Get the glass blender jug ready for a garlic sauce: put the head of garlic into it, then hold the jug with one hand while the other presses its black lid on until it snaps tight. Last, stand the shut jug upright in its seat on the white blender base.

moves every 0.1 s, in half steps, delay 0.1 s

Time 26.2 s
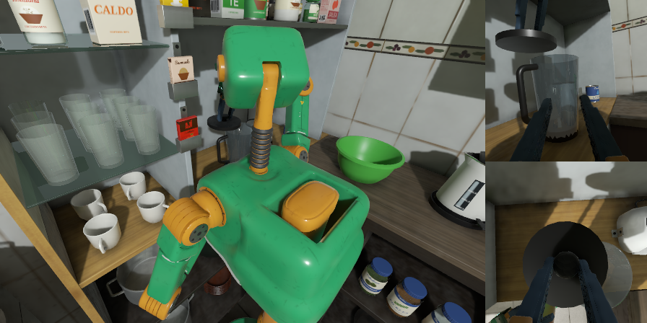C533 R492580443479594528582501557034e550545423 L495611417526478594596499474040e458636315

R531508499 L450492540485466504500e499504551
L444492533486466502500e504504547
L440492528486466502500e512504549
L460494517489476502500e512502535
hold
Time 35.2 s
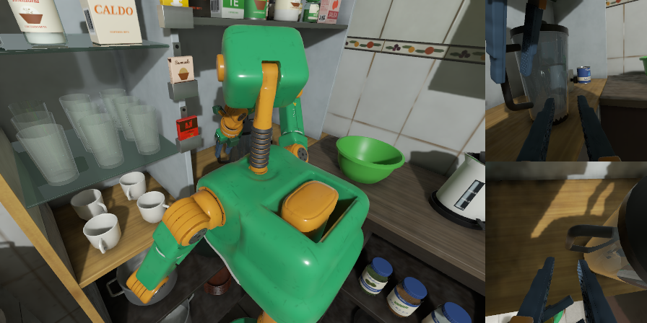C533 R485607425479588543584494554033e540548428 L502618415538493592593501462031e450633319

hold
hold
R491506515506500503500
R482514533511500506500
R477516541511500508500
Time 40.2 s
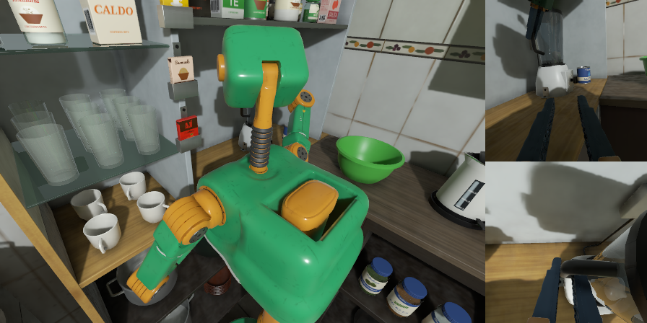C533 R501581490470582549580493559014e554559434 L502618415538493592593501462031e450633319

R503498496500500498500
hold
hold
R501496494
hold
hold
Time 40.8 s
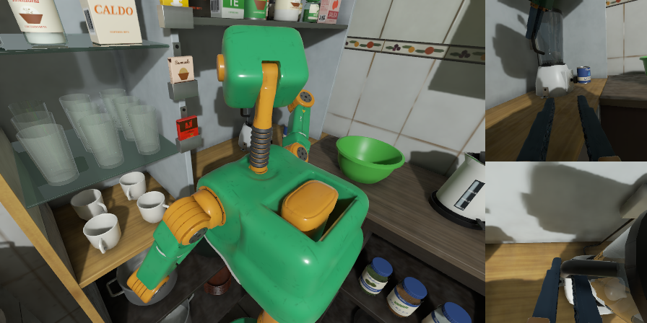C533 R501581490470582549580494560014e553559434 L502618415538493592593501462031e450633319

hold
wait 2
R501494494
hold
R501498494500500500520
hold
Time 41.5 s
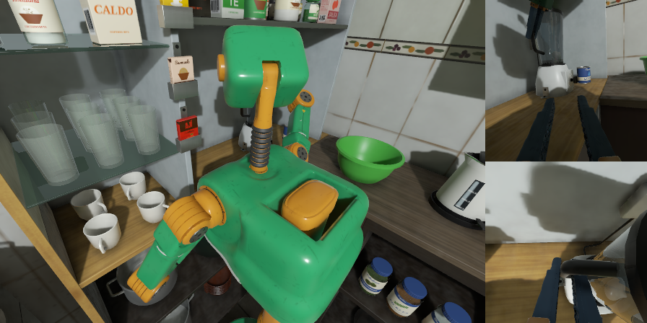C533 R501581490470582548580494559014e553558434 L502618415538493592593501462031e450633319

hold
hold
R503500494
R515490472
R529480448502500500526
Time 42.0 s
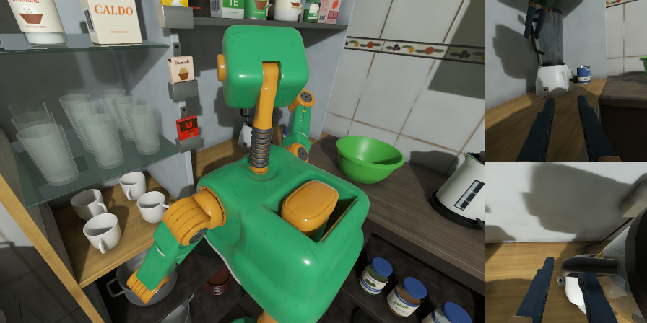C533 R503580488470582548580494560034e555559433 L502618415538493592593501462031e450633319

R537480427
R537486413
R535494407
R530500412
R517502446
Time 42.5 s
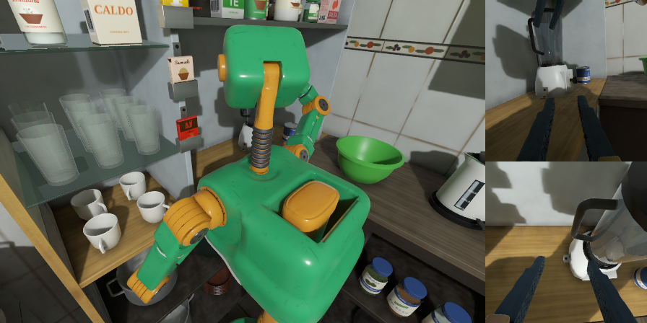C533 R512577468469581550580494559060e566562431 L502618415538493592593501462031e450633319

R505502481
hold
hold
hold
hold
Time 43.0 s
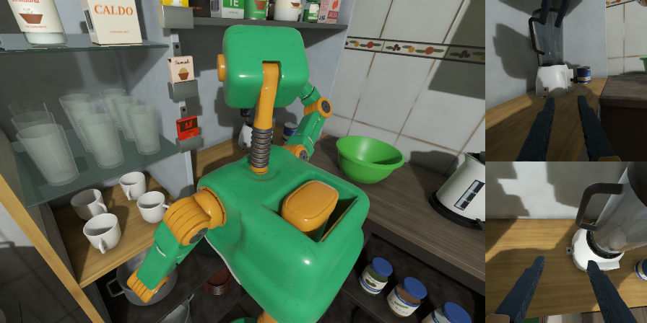C533 R513578465470582549580494560060e568563430 L502618415538493592593501462031e450633319

R501496492
R500496490
hold
hold
hold
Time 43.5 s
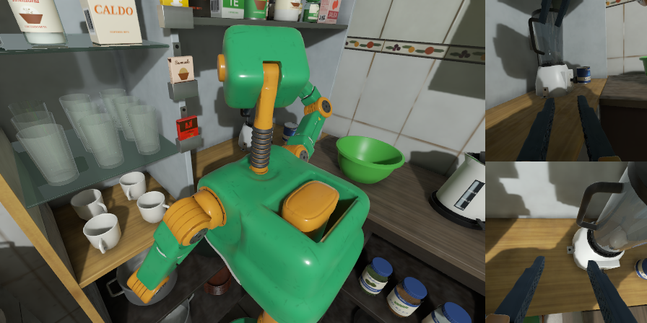C533 R513577464470582549580494560060e568563430 L502618415538493592593501462031e450633319

hold
hold
hold
hold
hold
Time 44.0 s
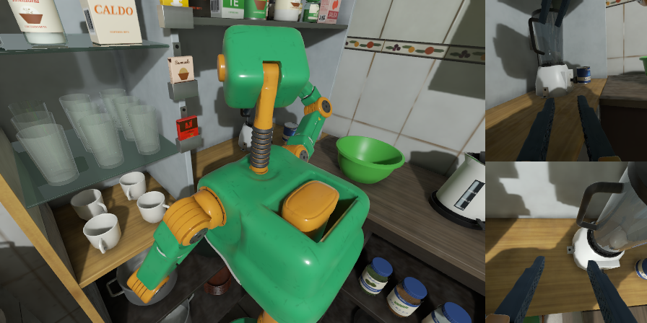C533 R513577464470582549580494560060e568563430 L502618415538493592593501462031e450633319

hold
hold
hold
hold
hold
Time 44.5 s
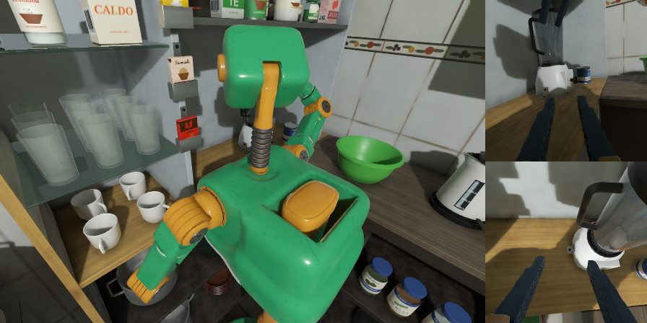C533 R513577464470582549580494560060e568563430 L502618415538493592593501462031e450633319

done
